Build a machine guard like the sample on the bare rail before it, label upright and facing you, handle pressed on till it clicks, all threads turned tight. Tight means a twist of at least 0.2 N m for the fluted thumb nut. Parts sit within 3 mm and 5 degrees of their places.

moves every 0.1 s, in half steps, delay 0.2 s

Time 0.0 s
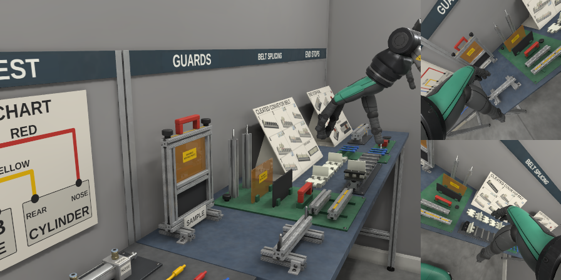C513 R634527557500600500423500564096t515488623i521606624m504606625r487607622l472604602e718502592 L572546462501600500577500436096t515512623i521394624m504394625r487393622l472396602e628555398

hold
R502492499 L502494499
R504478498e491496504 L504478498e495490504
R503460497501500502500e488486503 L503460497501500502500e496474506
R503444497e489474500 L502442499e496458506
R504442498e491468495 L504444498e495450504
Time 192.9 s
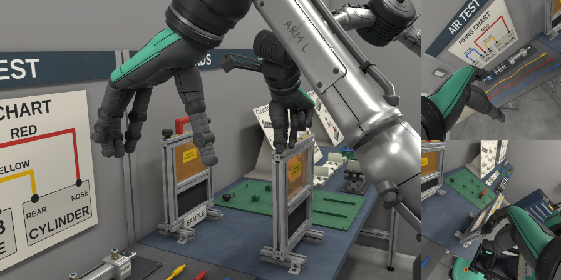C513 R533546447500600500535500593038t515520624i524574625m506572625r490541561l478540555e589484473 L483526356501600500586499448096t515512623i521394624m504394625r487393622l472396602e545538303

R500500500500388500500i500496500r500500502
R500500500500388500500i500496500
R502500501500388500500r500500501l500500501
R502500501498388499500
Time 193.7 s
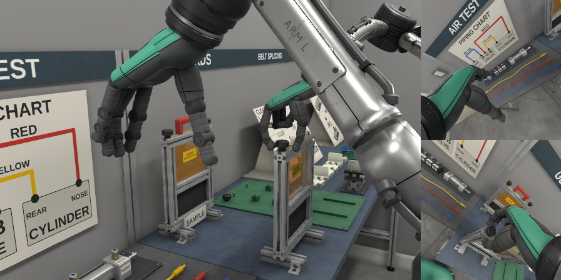C513 R532546447500600500407500537036t515521624i523572625m506572626r490541566l478540559e608488505 L483526356501600500586499448096t515512623i521394624m504394625r487393622l472396602e545538303

R499502502498388499500
R499500502498390499500
R499500502498392499500
R498500499500390497500e455562495
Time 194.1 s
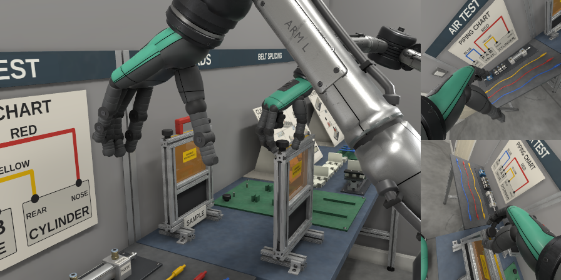C513 R533546447500600501408500462036t515521624i523572625m506572626r490540566l479539559e614501517 L483526356501600500586499448096t515512623i521394624m504394625r487393622l472396602e545538303

R498500499500388497500t499501500
R498500499498386499500
R500500500498386499500e425530450
R500500500498386499500
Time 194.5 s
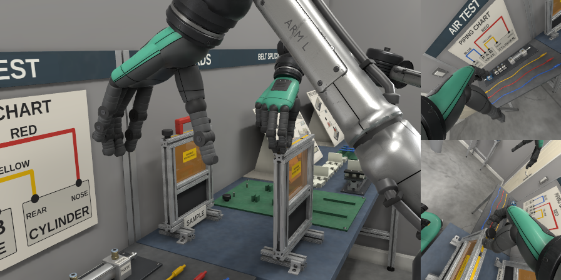C513 R532546447500600501459501409035t515521624i523572625m506572626r490540566l479539559e607513517 L483526356501600500586499448096t515512623i521394624m504394625r487393622l472396602e545538303

R501500498501386498500e425494424
R501502498501386498500
R501498498503392500500e439480416
R500498497501404498500e451472420
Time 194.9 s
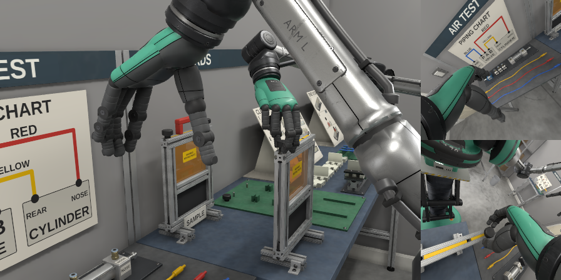C513 R532546447499600499534500406035t515522624i523572625m506572626r490540566l479539559e592518506 L483526356501600500586499448096t515512623i521394624m504394625r487393622l472396602e545538303

R501498498503412500500e474428423
R501502498503416500500e488394413
R500496500503416500500e505372394
R502500501503424500500e509398392
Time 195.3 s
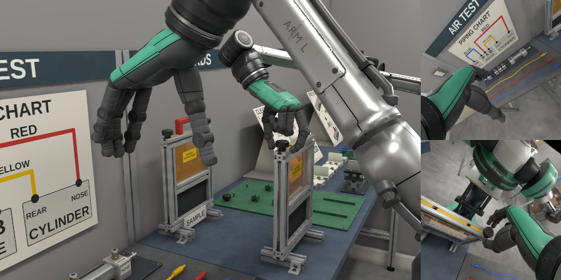C513 R532547447500600499586499449035t515522624i523572625m506572626r490540566l479539559e582511490 L483527356501600500586499448096t515512623i521394624m504394625r487393622l472396602e545538303

R500496503500438500500e512432415
R502500504500456500500e507466449
R501500506500476500500
hold
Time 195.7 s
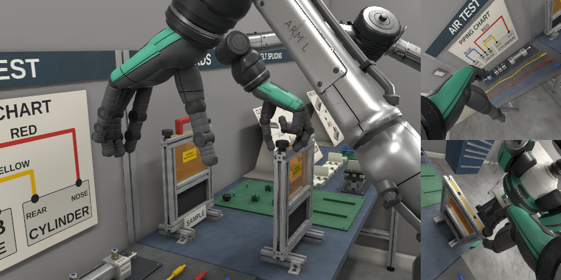C513 R533546447500600500600500498035t515522624i523572625m506572626r490540566l479539559e584491471 L483526356501600500586499448096t515512623i521394624m504394625r487393622l472396602e545538303

hold
hold
hold
hold
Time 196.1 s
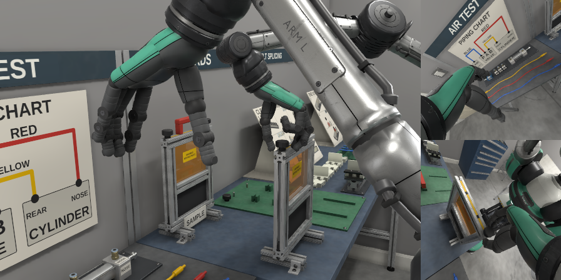C513 R533546448500600500600500509035t515522624i523572625m506572626r490540566l479539559e584489468 L483526357501600500586499448096t515512623i521394624m504394625r487393622l472396602e545538303

R501500498
R501502498
hold
R501500498
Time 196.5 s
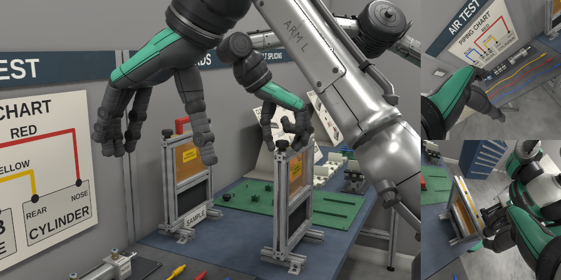C513 R533546447500600500600500509035t515522624i523572625m506572626r490540566l479539559e584489468 L483526356501600500586499448096t515512623i521394624m504394625r487393622l472396602e545538303

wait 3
Rt500505500i500495500m500494500
hold
Rt500505500i500495500m500494500
Rt501500500i500495500m500494500
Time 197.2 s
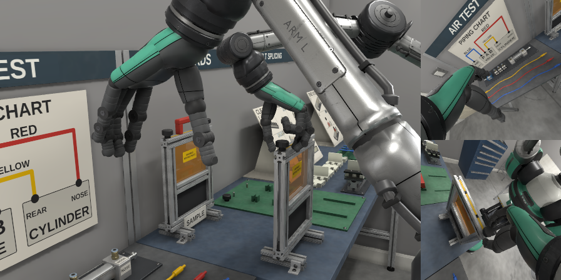C513 R533547447500600500600500509032t515523624i523571625m507571626r490540566l479539559e584489468 L483526356501600500586499448096t515512623i521394624m504394625r487393622l472396602e545538303

Rt500499500i500495500m500494500
Ri500495500m500494500
Ri500500499m500494500
Ri500501500m500494500
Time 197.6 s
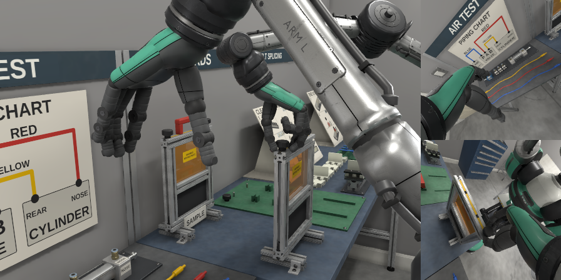C513 R533547447500600500600500509023t515525625i523564626m506562626r490540566l479539559e584489468 L483526356501600500586499448096t515512623i521394624m504394625r487393622l472396602e545538303

Ri500501500m500494500
Rt500503500m500498499
Rt501508499i500498499m500498498
Rt501510498i500497499m499497498r500500497l500500498
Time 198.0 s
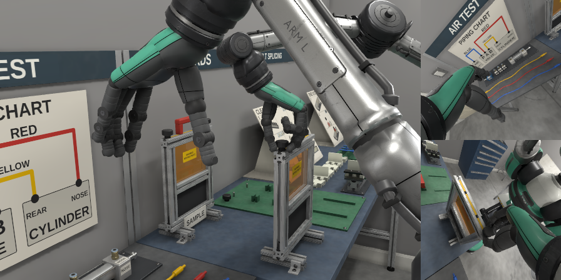C513 R533547447500600500600500509021t515524625i524564626m507556626r490540566l479539559e584489468 L483526356501600500586499448096t515512623i521394624m504394625r487393622l472396602e545538303

R502500501500508500500t500508498e498506512
R502500501500522500500t500508498i500496499m499495498r500500497l501500497e497512523
R500500503499550502500t500509498i499495499m500495497r500500497e497524549
R499502502499580502500t501509498m500494497l501501498e504534575
